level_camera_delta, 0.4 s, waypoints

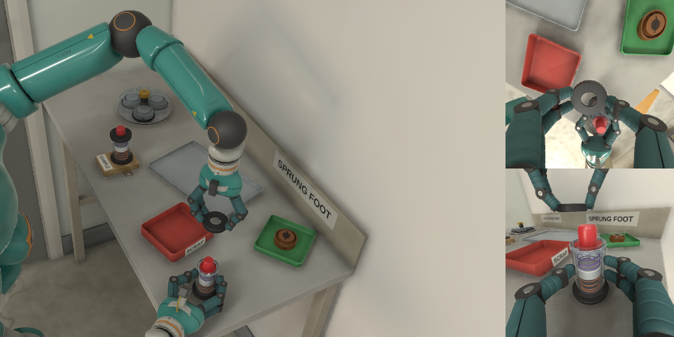R 16 906 718, 39 14 91, 92 0 -39, 39, tips 0 -29 145, 12 27 146, -12 27 146. L 25 813 807, -1 100 1, 91 1 -40, 45, tips 0 31 145, 12 -31 146, -12 -31 146. Base. Camera 942, 8 63 77, 99 -13 0

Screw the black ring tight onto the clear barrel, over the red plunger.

R500500500500500500485t500509498i500493498m500493499 L493499423499499499485t500487496i500511497m500509498 B500500500
